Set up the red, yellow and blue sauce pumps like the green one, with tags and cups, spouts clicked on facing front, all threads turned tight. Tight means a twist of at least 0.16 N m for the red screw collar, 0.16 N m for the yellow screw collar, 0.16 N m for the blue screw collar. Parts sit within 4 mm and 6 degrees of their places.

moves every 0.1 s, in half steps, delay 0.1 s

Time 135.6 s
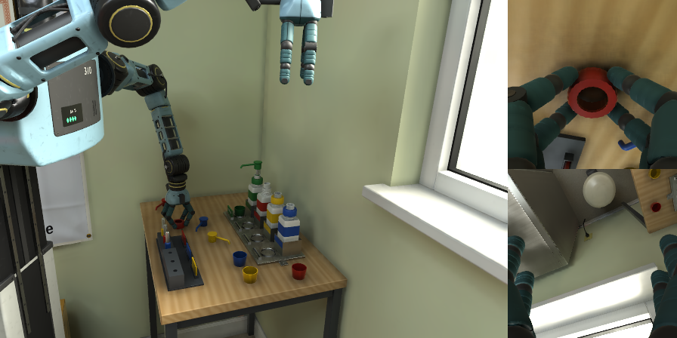C518 R518510417500600500508500600112t519434631i519566631m481566631r481434631e449487403 L436654564500600500583500556023t519520630i519480630m481479630r481521630e408529581

L553384503501446498500t500494498i500511497m500513496r500487496e439448509
Re501504503 L583382505500424500500t500493497i500513495m500515495r500485495
L615396509498408499500t500491497i500515495m500517494r500483494
L632412511498398499500i500515494m500518493
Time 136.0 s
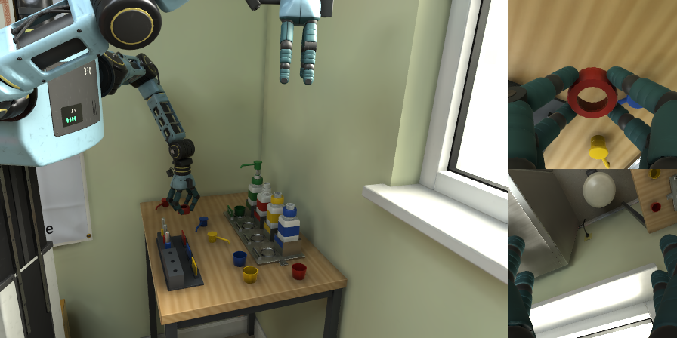C518 R517510417500600500508500600112t519434631i519566631m481566631r481434631e449488404 L445637565500600501562499579022t519519630i519481630m481479630r481521630e400522582

L645422513498394499500r500482493
L649428513500392500500
L649428513500392500500m500517494
L648428510501392498500
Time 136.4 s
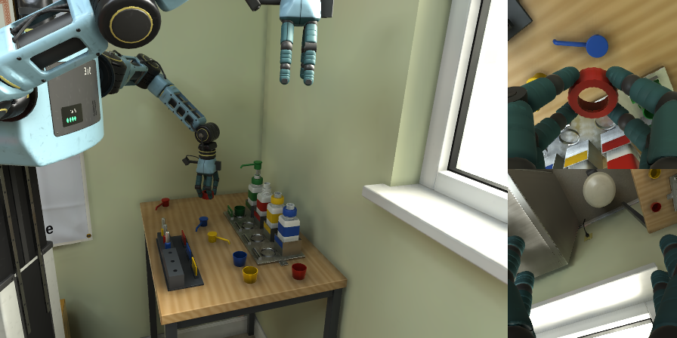C518 R518511417500600500508500600112t519434631i519566631m481566631r481434631e449488404 L469624568500600500507500600021t519519630i519481630m481480630r481521630e410525581

L647428509501392498500
L646428511501392498500
L647428512501394498500e609510456
L645430513501396498500
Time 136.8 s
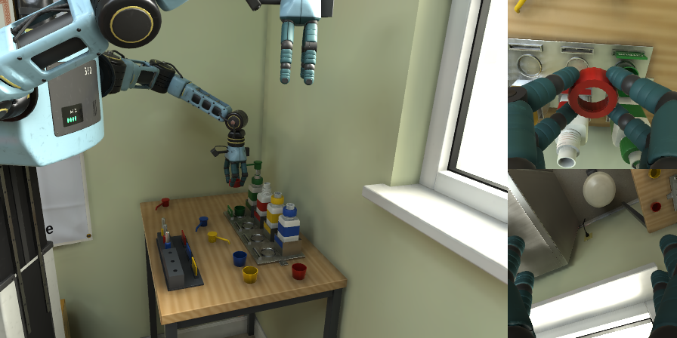C518 R518510417500600500508500600112t519434631i519566631m481566631r481434631e449488404 L493613570499600500448500585021t519519630i519481630m481480630r481521630e425528577

L628436511503408499500
L605448507503422499500
L564466502501450498500
hold
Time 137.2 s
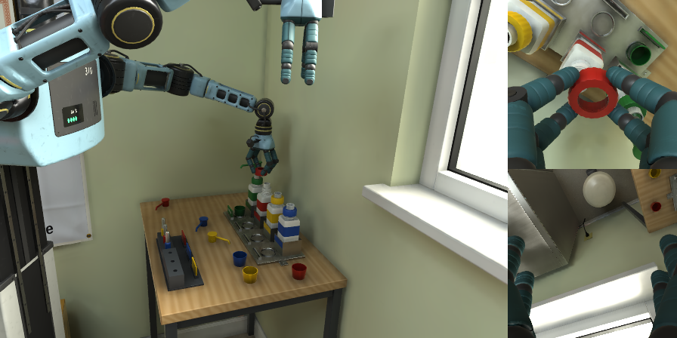C518 R518510417500600500508500600112t519434631i519566631m481566631r481434631e449488404 L514603572499600499413500549021t519519630i519481630m481480630r481521630e441528567

hold
L497496501t499496499i501508497m501511496r501488496
L496498500503500499500m501511496r501488496
Lm501511496r501488496
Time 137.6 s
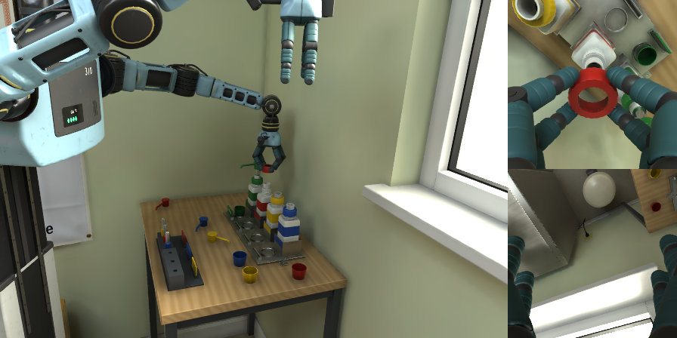C518 R518510417500600500508500600112t519434631i519566631m481566631r481434631e449488404 L516602572500600499410500543022t519519630i519481630m481479630r481521630e441528567

Li501509497m501512496r501488496
hold
L496510498
L496532498501500498500
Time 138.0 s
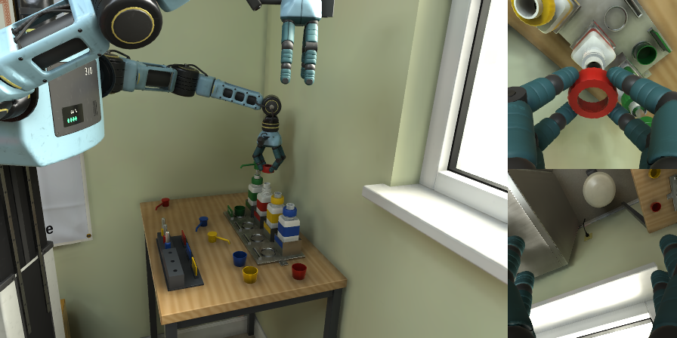C518 R518510417500600500508500600112t519434631i519566631m481566631r481434631e449488404 L516602572500600500410500543022t519520630i519481630m481479630r481521630e441528567

L495554497
L496566495503500499500
L496562495t499494499i501510497m501513496r501487496
L497552496t499493498i501512496m501515495r501485495
